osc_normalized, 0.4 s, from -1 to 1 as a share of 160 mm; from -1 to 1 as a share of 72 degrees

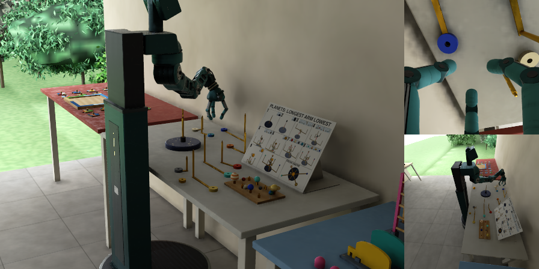R 539 355 77, -1 0 -100, -70 72 0, 48, tips 0 -32 152, 28 16 152, -28 16 152. Base. Camera -878 -1993 769, 47 84 -28, 87 -49 0

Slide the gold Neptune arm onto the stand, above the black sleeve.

[-0.001, 0.000, -0.042, 0.000, 0.000, 0.000, 0.35, 0.000, 0.000, 0.000, 0.000, 0.000, 0.000, 0.000, 0.000, 0.000, 0.000, 0.000, 0.000]
